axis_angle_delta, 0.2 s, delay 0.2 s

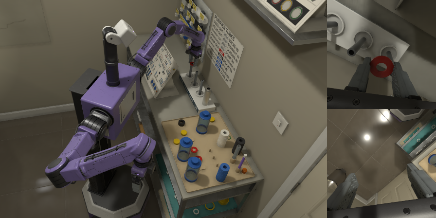R 380 -409 400, 0 0 -100, 0 100 0, 94. L 315 689 202, -1 -1 -100, -83 56 0, 41. Base. Camera 583 -925 1366, -19 67 -72, 94 34 7

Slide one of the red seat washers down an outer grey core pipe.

right position: 0.0 -0.1 0.0; rotation: -0.33 0.94 -0.11 0.1
left position: -1.2 4.0 -1.6; rotation: 0.14 0.13 0.98 2.6; gripper: 3.1
base: 0.0 0.0 0.0
